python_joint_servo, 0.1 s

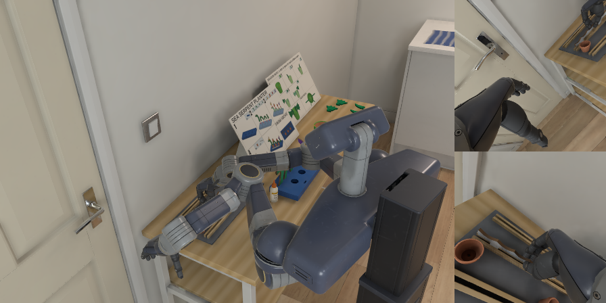R joints 15 79 -88 65 54 -58 43, 646 -18 810, 0 0 -100, 97 25 0, 1, tips 15 38 124, 24 54 125, 6 54 125, -10 41 57, -21 40 53. L joints -26 98 76 122 -67 -101 -91, 398 340 950, 0 0 -100, -100 0 0, 96, tips 15 12 123, 21 -106 124, 4 -106 125, -13 -107 122, -28 -104 102. Torso joints 467. Base. Camera -373 765 1891, 63 -55 -55, -69 -72 -5
right.servo_j([0.255, 1.375, -1.528, 1.130, 0.947, -1.018, 0.755])
right.gripper.move(0.001)
right.move_thumb(0.015, 0.038, 0.124)
right.move_index(0.024, 0.054, 0.125)
right.move_middle(0.006, 0.054, 0.125)
right.move_ring(-0.010, 0.041, 0.057)
right.move_little(-0.021, 0.040, 0.053)
left.servo_j([-0.453, 1.705, 1.325, 2.122, -1.161, -1.757, -1.594])
left.gripper.move(0.096)
left.move_thumb(0.015, 0.012, 0.123)
left.move_index(0.021, -0.106, 0.124)
left.move_middle(0.004, -0.106, 0.125)
left.move_ring(-0.013, -0.107, 0.122)
left.move_little(-0.028, -0.104, 0.102)
torso.move(0.467)
base.move(0.000, 0.000, 0.000)

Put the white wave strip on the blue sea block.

right.servo_j([0.257, 1.402, -1.503, 1.144, 0.967, -1.053, 0.745])
right.gripper.move(0.000)
right.move_thumb(0.016, 0.052, 0.119)
right.move_index(0.022, 0.047, 0.123)
right.move_middle(0.006, 0.046, 0.121)
right.move_ring(-0.011, 0.042, 0.056)
right.move_little(-0.021, 0.041, 0.051)
left.servo_j([-0.453, 1.704, 1.326, 2.121, -1.160, -1.756, -1.594])
